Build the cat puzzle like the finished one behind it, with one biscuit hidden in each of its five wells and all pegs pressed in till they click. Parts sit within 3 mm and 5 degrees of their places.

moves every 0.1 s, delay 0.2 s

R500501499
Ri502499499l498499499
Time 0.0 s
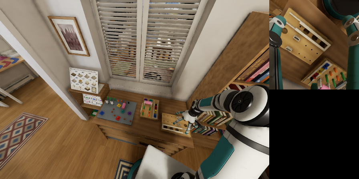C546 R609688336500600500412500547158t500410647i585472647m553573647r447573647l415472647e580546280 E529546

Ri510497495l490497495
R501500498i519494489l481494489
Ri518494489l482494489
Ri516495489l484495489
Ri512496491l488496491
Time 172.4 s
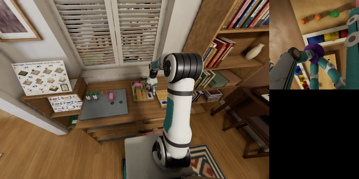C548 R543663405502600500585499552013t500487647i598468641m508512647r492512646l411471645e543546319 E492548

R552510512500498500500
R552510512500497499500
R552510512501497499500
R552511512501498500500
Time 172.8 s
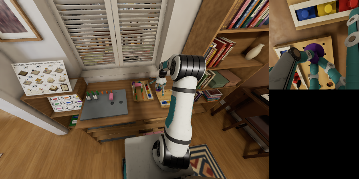C548 R565667411502600499584499555013t500487647i598468641m508512647r492512646l411471645e552552325 E492548

R552511512500498500500
R551510512500498499500
R551510512500498499500
R551510511500497499500
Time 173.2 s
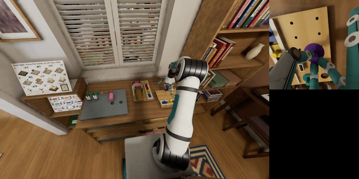C548 R587671416501600499582499558013t500487647i598468641m508512647r492512646l411471645e562560332 E492548

R551511512501497499500
R551510512501498500500
R548510511500498500500
R535512508
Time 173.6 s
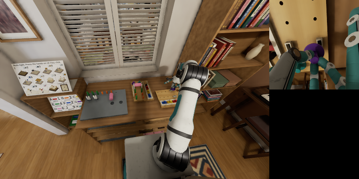C548 R609676422502600499579499561013t500487647i598468641m508512647r492512646l411471645e572571337 E492548

R520513504501499499500
R508508501
hold
hold
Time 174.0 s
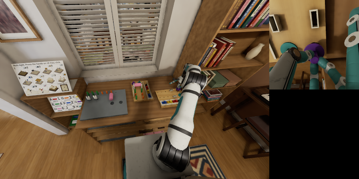C548 R624680426502600499578499563013t500487647i598468641m508512647r492512646l411471645e580584341 E492548

hold
hold
R498500499
R497500499
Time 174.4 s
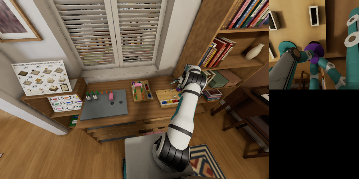C548 R626681426502600500578498563013t500487647i598468641m508512647r492512646l411471645e581584341 E492548

hold
hold
hold
R500508499501500501500
R500514499502500502500
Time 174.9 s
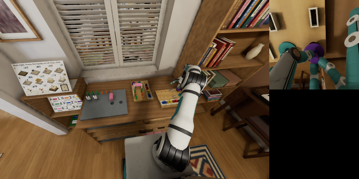C548 R625681426503600500578498563013t500487647i598468641m508512647r492512646l411471645e580584341 E492548

R500516499501500502500
R500513499t501520487m488481486
R499508499
R499503499
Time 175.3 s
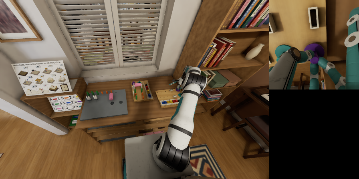C548 R625685426501600501578499563013t500487647i598468641m508512647r492512646l411471645e581586342 E492548

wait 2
Rt500511494i501500499m494490494r505493495
Rt500501500i501500500m500499500r500499500
Rt500499500m500501500r500501500
Rr500501500
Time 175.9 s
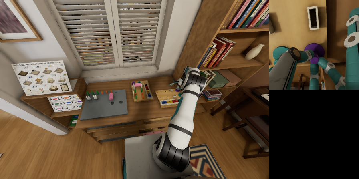C548 R625687427500600502578499563014t500486647i597468642m508513647r491512646l411471645e582587342 E492548

Rt500500499i501500500m500500499r500501499
Rt500499499i499500501m501500499r499501499
Rt500495499i500499500m503504499r497504499l498499499
Rt500494499i507498495m504505499r496505500l488496493
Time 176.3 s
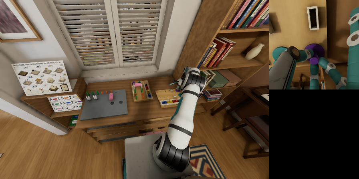C548 R625688427500600501578499563017t500484647i599468641m509514647r491514646l411471645e582587342 E492548

Rt500496500i509497493m503503500r497504501l484495490
Ri507498495r499501501l485495490
Ri508497493r500499501l488496491
Ri507498494m500499500l491497493
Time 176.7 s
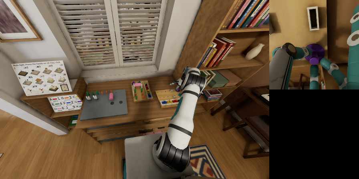C548 R625688426500600501578499563027t500479646i603466638m512518646r487518646l401468640e582587342 E492548

hold
Ri504499497
Rl499500499
R500496499
R500488499
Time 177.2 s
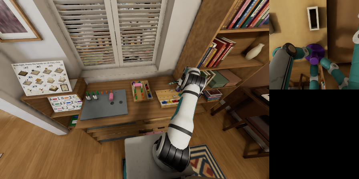C548 R625688426500600501578499563027t500478646i611464631m513517647r487517646l388463630e582587342 E492548

R492479498l498499498
R479473498500499500500i502499498
R464474498l498499498
R453482497500498500500
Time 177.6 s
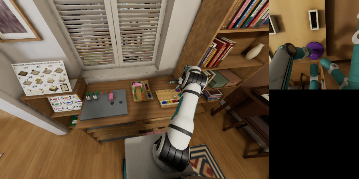C548 R623682426500600501578499563027t500478646i611464631m513517647r487517646l388464630e581584341 E492548

R446489496500498500500i501500499
R444492496500498500500
R444493496500498500500
R445493496499498501500
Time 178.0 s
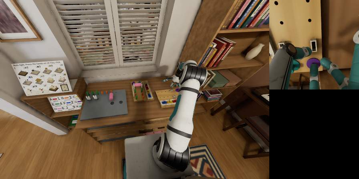C548 R603674425501600502576499565027t500479646i613463629m513517647r487517646l387463629e571571338 E492548

R445493496499498501500
R445493496500498500500
R444493496500498500500
R445493496500498501500
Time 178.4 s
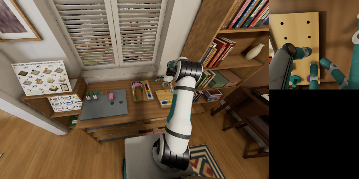C548 R582672424500600501574499567027t500479646i611464631m513517647r487517646l387463629e560563335 E492548

R445493496500497501500
R445493496
R445493496499498500500
R446493496499498500500
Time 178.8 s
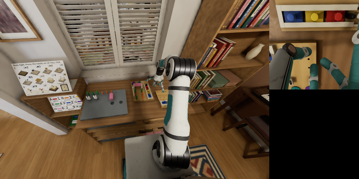C548 R555668422500600501571499570027t500479646i611464631m513517647r487517646l387463629e550558332 E492548

R446493496500498501500
R445493496500498501500
R445493496500498501500
R446494497500498501500
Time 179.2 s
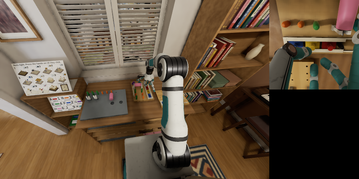C548 R531665420500600501569499572027t500479646i611464631m513517647r487517646l387463629e540556330 E492548

R447493497500498500500
R447493496500498500500
R454494497500498501500
R467496497
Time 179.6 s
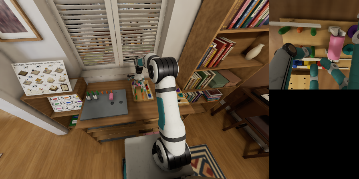C548 R507662419501600500567499574027t500479646i611464631m513517647r487517646l387463629e531556329 E492548

R482498498500499501500
R493499499
R500500499
hold
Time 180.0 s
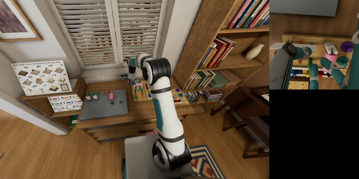C548 R495660418500600500566500575027t500479646i611464631m513517647r487517646l387463629e525557329 E492548

hold
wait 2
R503501499
hold
hold
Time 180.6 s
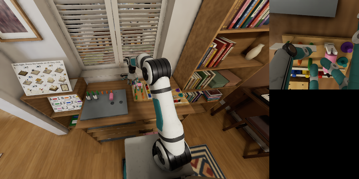C548 R495660418500600500566500575027t500479646i611464631m513517647r487517646l387463629e524557329 E492548

hold
B500502500
B501510500
B503522500
